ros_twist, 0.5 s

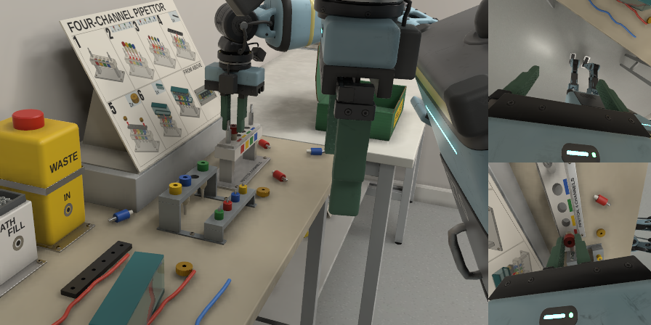R 455 -465 122, -1 -1 -100, -97 25 0, 20. L 291 222 325, 0 0 -100, 0 -100 0, 110. Base. Camera 330 660 502, 8 -92 -38, -99 -10 4

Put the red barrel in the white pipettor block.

right_twist: {linear: {x: 0.000, y: -0.001, z: -0.027}, angular: {x: 0.00, y: 0.00, z: 0.00}}
right_gripper: {position: 0.038}
left_twist: {linear: {x: 0.000, y: 0.000, z: 0.000}, angular: {x: 0.00, y: 0.00, z: 0.00}}
left_gripper: {position: 0.110}
cmd_vel: {linear: {x: 0.000, y: 0.000}, angular: {z: 0.000}}
